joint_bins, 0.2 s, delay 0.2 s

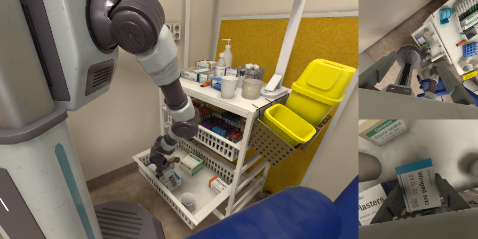R joints 26 20 -91 55 -17 -48 -34, 366 -220 302, 24 -25 -94, -73 -69 0, 74. L joints 154 -17 -146 63 -29 86 -172, 499 -54 1145, 0 0 -100, 0 -100 0, 104. Torso joints 571. Camera -340 -365 1064, 88 13 -46, 16 -99 2

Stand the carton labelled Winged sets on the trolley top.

130 146 138 170 109 106 135 179 128 128 128 128 128 128 128 255 128
